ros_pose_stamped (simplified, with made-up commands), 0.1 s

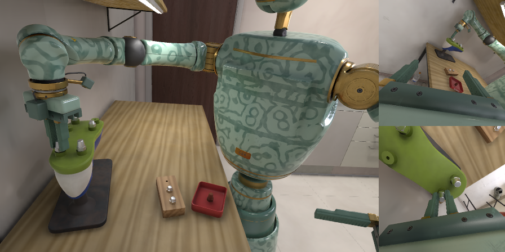R 638 -232 224, 1 -1 -100, -36 93 -1, 17. L 457 303 201, 39 -91 -15, -81 -42 40, 110. Base. Camera 780 278 497, -70 -59 -41, -67 74 8
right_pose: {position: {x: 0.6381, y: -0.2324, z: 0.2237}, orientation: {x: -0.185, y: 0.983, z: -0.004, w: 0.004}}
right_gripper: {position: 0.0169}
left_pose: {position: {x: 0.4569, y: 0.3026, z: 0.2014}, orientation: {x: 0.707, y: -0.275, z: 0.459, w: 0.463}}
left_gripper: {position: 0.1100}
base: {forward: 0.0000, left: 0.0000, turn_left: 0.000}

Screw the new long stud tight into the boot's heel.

right_pose: {position: {x: 0.6378, y: -0.2330, z: 0.2222}, orientation: {x: -0.331, y: 0.944, z: -0.003, w: 0.004}}
right_gripper: {position: 0.0319}
left_pose: {position: {x: 0.4568, y: 0.3022, z: 0.2016}, orientation: {x: 0.707, y: -0.275, z: 0.459, w: 0.462}}
